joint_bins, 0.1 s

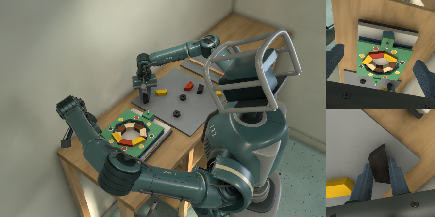R joints 93 47 -108 77 -84 75 -97, 541 -321 45, 0 0 -100, 82 58 0, 25. L joints 128 31 -126 80 -41 78 108, 510 157 255, -7 -28 -96, 97 -26 0, 110. Torso joints 405. Base. Camera 6 758 1139, 27 -66 -70, -93 -38 0

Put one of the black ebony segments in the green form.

138 127 124 130 134 133 130 0 128 128 128 128 128 128 128 255 128 128 128 128
